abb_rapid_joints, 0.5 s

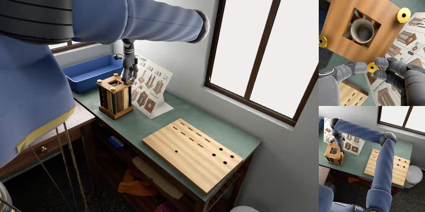R joints 76 10 -94 86 -83 -13 147, 729 110 963, 0 0 -100, 95 31 0, 13, tips 0 -21 158, 15 14 159, -15 15 159. Torso joints 914. Camera -178 -670 1611, 70 44 -56, 56 -83 5
MoveAbsJ [76.1,10.0,-93.7,85.6,-82.8,-13.4,147.1], vmax, fine, tool0;
g_MoveTo 13.4;
Set_thumb [0.0,-21.2,158.3];
Set_index [15.2,14.3,159.5];
Set_middle [-15.2,14.9,159.4];
Set_torso [913.9];

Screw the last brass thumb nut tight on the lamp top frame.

MoveAbsJ [78.7,9.8,-97.8,85.9,-79.4,-10.5,160.2], vmax, fine, tool0;
g_MoveTo 0.0;
Set_thumb [0.0,-17.4,156.9];
Set_index [15.2,12.3,158.4];
Set_middle [-15.2,13.1,158.4];
